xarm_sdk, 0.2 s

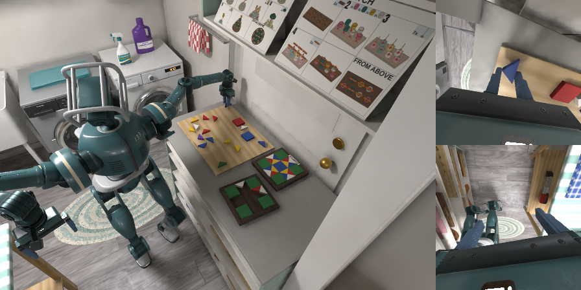R 307 -370 314, 0 0 -100, 0 -100 0, 110. L -45 796 49, -1 -1 -100, 99 -16 0, 29. Base. Camera 912 -261 1099, -49 50 -72, 71 70 0
right.set_servo_cartesian([307.0, -369.5, 313.5, 179.9, 0.0, 0.0])
right.set_gripper_position(850)
left.set_servo_cartesian([-44.8, 796.2, 48.7, -179.7, 0.4, 81.1])
left.set_gripper_position(223)
base.move(0.0, 0.0, 0.0)

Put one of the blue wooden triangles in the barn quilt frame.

left.set_servo_cartesian([-21.2, 779.6, 62.8, -179.8, 0.4, 80.5])
left.set_gripper_position(207)
base.move(-0.1, 0.0, 0.0)
